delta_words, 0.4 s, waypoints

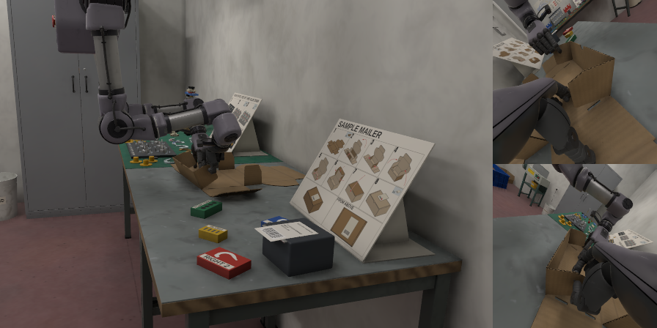R -117 361 1421, -7 98 19, -37 -20 91, 0, tips 12 39 107, 21 51 110, 5 45 63, -12 43 55, -28 40 51. L -171 405 1647, 2 100 -1, -39 2 92, 96, tips 15 10 122, 26 -106 124, 5 -109 125, -16 -107 122, -39 -101 104. Base. Camera 420, 1 23 97, 100 -3 0

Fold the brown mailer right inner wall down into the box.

R left 25 up 9 near 12 tipaway 0t508518491i499478478m500500501r500500500l500500500 L left 6 down 11 near 1 cw 1 tipleft 1 close 9t497497500i500500500m500513503r500501500l500499500 B500500500
